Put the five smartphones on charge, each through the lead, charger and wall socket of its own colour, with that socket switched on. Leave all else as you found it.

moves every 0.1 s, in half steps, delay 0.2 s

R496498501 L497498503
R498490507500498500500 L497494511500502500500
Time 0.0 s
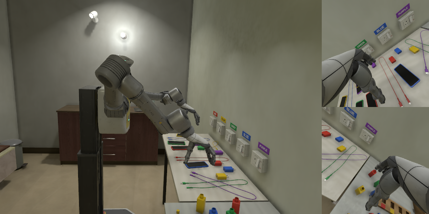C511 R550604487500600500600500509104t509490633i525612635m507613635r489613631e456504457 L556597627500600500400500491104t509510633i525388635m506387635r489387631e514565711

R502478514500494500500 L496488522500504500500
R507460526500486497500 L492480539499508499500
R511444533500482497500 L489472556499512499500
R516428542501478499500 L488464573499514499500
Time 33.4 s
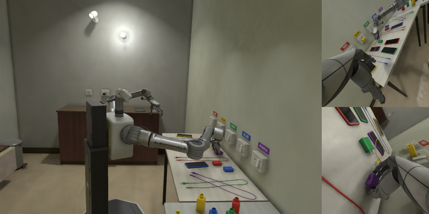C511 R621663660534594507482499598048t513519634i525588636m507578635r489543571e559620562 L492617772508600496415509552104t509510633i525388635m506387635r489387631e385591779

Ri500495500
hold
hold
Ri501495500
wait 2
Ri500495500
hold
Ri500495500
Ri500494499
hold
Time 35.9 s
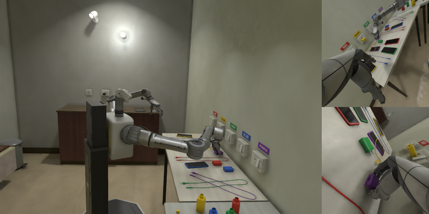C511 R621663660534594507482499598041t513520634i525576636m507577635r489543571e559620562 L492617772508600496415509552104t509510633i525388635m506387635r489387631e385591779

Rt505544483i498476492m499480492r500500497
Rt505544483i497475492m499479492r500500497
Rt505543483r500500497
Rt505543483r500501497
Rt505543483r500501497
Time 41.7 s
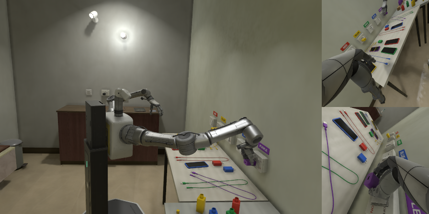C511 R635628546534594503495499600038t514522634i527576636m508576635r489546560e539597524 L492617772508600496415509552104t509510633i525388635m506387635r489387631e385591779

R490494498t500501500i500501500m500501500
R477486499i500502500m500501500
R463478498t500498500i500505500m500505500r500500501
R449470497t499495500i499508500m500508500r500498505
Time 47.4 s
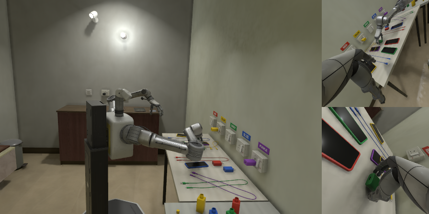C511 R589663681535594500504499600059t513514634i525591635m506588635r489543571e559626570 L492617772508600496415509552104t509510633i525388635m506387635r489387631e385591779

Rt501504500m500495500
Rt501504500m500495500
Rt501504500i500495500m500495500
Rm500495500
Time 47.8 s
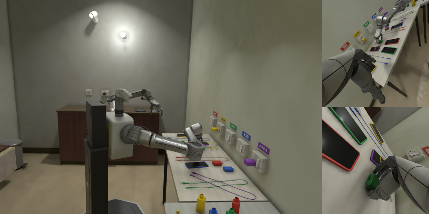C511 R589663681535594500504499600051t513518634i525590636m506582635r489543571e559626570 L492617772507600496415509552104t509510633i525388635m506387635r489387631e385591779

Rt501503500m500495500
Rt500499500m501500500
Rt501515497i500493499m500493497r500500499
Rt503532492i499484498m500485495r500500497
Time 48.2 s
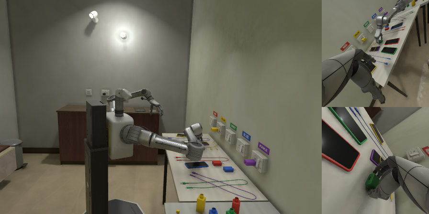C511 R589663681535594500504499600048t514520634i525589636m507578636r489543571e559626570 L492617772508600496415509552104t509510633i525388635m506387635r489387631e385591779

Rt505543484i499478496m499478491
Rt504539485i499485497m499475490r500500497
Rt504541484i499484497m499471489r500500497
Rt504540484r500500497
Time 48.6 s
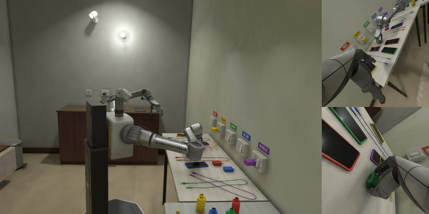C511 R589663681535594500504499600038t515526633i525581635m507579635r489543568e559626570 L492617772508600496415509552104t509510633i525388635m506387635r489387631e385591779

Rt504541484r500500497
Rt504541483r500501497
R499500496t504541483r500501497
R499484496t504542483r500501497
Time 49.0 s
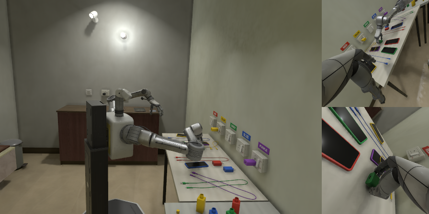C511 R590663681535594499504499600038t514525634i525580635m508579635r489544564e559626570 L492617772508600496415509552104t509510633i525388635m506387635r489387631e385591779

R502462493t504541483r500501498
R517438480500498500500t503539485i499487497m498473489
R532426461500496500500t502531489i499491498m498476491r500501499
R548426443500494500500t502532489r500502499
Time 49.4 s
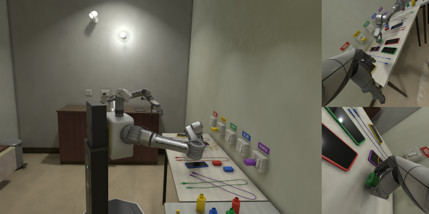C511 R591656679535594499503500600038t514525634i526580635m508579636r489545561e560621569 L492617772507600496415509552104t509510633i525388635m506387635r489387631e385591779

R557432432500492500500t502532489
R562436428501492501500t502532489
R562436428501492501500t503536487i499489498m498474490
R560440432500494500500t504540484i499486497m498472488
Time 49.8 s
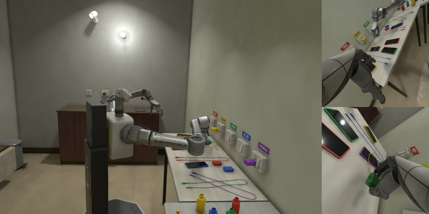C511 R603642666534594501498499600038t514525634i525580635m507579636r489547560e558611560 L492617772507600496415509552104t509510633i525388635m506387635r489387631e385591779

R554444438501494499500t504542483i499485497m499471488
R542456451t504541483e496474490
R529470466500496500500t504541483
R514484482t503539485i499487498m497472489
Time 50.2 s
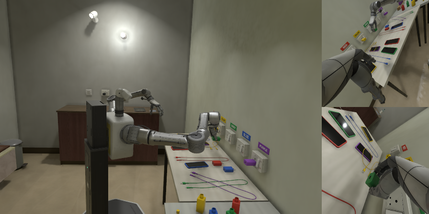C511 R614631654534594504493498600038t514526634i526580635m508579636r489547560e557605555 L492617772507600496415509552104t509510633i525388635m506387635r489387631e385591779

R502494493499500499500t502531490i499492499m497476491
Rt502530491i499493499m498477492
R499498499t502530490
Rt502530490
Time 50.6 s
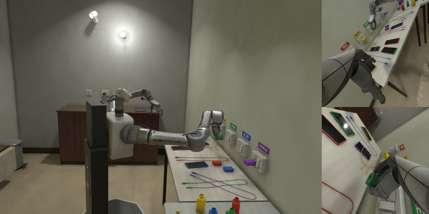C511 R616629652535594504492499600038t514525634i525580635m506579636r489547560e557604554 L492617772507600496415509552104t509510633i525388635m506387635r489387631e385591779

R507498496500494500500t502530490i500492498
R514496495500490500500t501530490
R517496498t501530490
R517498498t501530491
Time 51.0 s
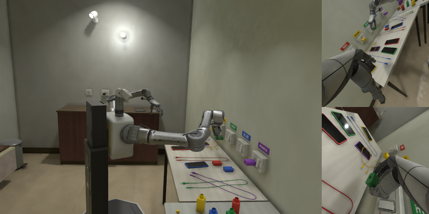C511 R618629651534594505489499599038t514525634i525580635m506579636r489547560e557604556 L492617772507600496415509552104t509510633i525388635m506387635r489387631e385591779

R514498498t501530491
R513498499t501530490m500477491
R513498499t501530490
R516498499t501532489i499491499m500476491
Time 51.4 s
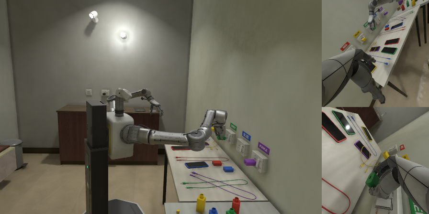C511 R621629651534594505488499599038t514525634i526580635m506579636r489547560e558604558 L492617772507600496415509552104t509510633i525388635m506387635r489387631e385591779

R516498499t501531490i499492499m499477491
R518500500t501532489i499491499m499476491
R521502500t502536487i499489498m498474490
R521502500t503540484i499487497m498472488
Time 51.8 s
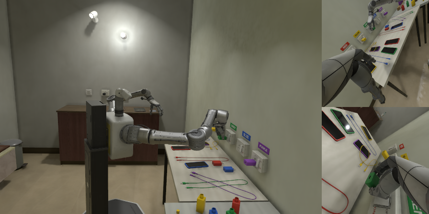C511 R624628652534594505488499599038t514525634i526580635m507579636r489547560e559604561 L492617772508600496415509552104t509510633i525388635m506387635r489387631e385591779

R520500498t503542483i498486497m498471488
R523502498500500497500t505542483i498482496m499474490
R524504497t505542483
R524504497t505542483
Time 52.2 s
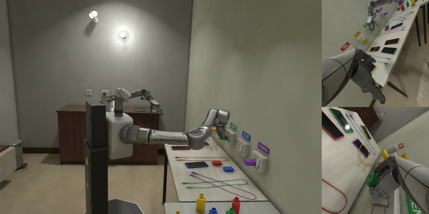C511 R625628652534594505488499599038t515526634i526580635m507579636r489547560e559604563 L491617772508600496415509552104t509510633i525388635m506387635r489387631e385591779

Rt505542483
Rt505542483i497483496
Rt505542483
Rt505542483
R514502498t503533489i498487497m499480493
R509500498500500500500t501511497i499496499m500493498
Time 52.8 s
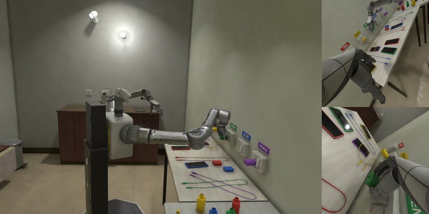C511 R626628652534594505488499599038t514525634i526580635m508579636r489547560e559604563 L492617772508600496415509552104t509510633i525388635m506387635r489387631e385591779

R500500497t500499500i500501500m499500500
R499500499m499500500
R496498498i500501500m499500500
R486492496t500501500i500501500m500501500
R473484494t500499500i500503500m500503500
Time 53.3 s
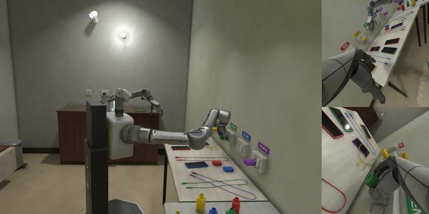C511 R627629652534594505488499599042t514522634i526581635m507580636r489547560e559604563 L492617772507600496415509552104t509510633i525388635m506387635r489387631e385591779

R458474492t499493499i500506500m500507499r500499503
R448472487t498489499i500509500m500508499r500497507
R452484462t498489500i500511500m500509499r500497507e481486447
R461502433i500507500m500505500r500498506
